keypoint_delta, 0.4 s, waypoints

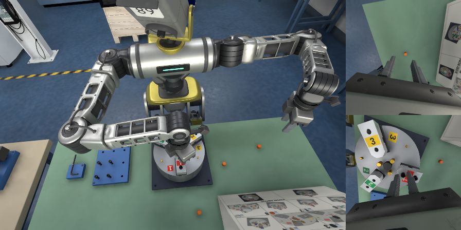R -9 602 249, -1 100 0, 56 0 -83, 20. L 392 576 356, 0 100 0, -28 0 -96, 42. Base. Camera 757, -5 81 58, 100 6 0

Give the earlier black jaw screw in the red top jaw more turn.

R500508501484500474517500522 L500500500500500500500500500 B500500500
